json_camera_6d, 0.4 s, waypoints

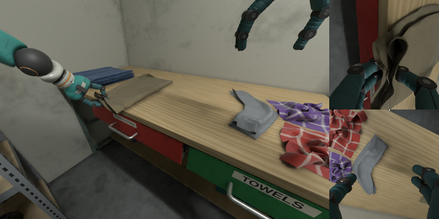R 231 -148 258, 3 77 64, -99 -9 15, 99, tips 0 -59 145, 12 58 147, -12 57 147. L -271 -34 519, 36 40 84, 44 -87 23, 0, tips 0 18 146, 12 2 146, -12 1 146. Base. Head 35 30. Camera 1060, 0 -87 -50
{"right": {"position": [0.231, -0.148, 0.258], "rotation": [-0.167, 0.635, -0.754, -0.985, -0.086, 0.147], "gripper": 0.099, "thumb": [0.000, -0.059, 0.145], "index": [0.012, 0.058, 0.147], "middle": [-0.012, 0.057, 0.147]}, "left": {"position": [-0.271, -0.034, 0.519], "rotation": [-0.825, -0.288, 0.486, 0.438, -0.870, 0.228], "gripper": 0.000, "thumb": [0.000, 0.018, 0.146], "index": [0.012, 0.002, 0.146], "middle": [-0.012, 0.001, 0.146]}, "base": [0.000, 0.000, 0.000], "head": [0.610, 0.523]}

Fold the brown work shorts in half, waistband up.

{"right": {"position": [0.231, -0.148, 0.258], "rotation": [-0.167, 0.635, -0.754, -0.985, -0.086, 0.147], "gripper": 0.099, "thumb": [0.000, -0.059, 0.145], "index": [0.012, 0.058, 0.147], "middle": [-0.012, 0.058, 0.147]}, "left": {"position": [-0.272, -0.036, 0.518], "rotation": [-0.826, -0.287, 0.486, 0.437, -0.870, 0.229], "gripper": 0.000, "thumb": [0.000, -0.005, 0.135], "index": [0.012, 0.017, 0.137], "middle": [-0.012, 0.018, 0.137]}, "base": [0.000, 0.000, 0.000], "head": [0.609, 0.524]}
